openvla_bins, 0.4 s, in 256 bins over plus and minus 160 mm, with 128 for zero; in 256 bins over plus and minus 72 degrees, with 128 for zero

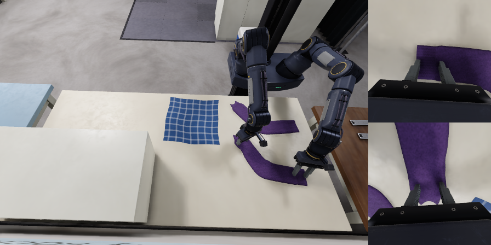R 310 99 895, -2 52 85, -89 38 -25, 42. L 556 247 807, -9 83 55, -99 -16 7, 42. Base. Camera 824, 2 -52 -85

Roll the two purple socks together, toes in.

128 127 125 128 128 128 98 128 127 125 128 128 128 97 128 128 128
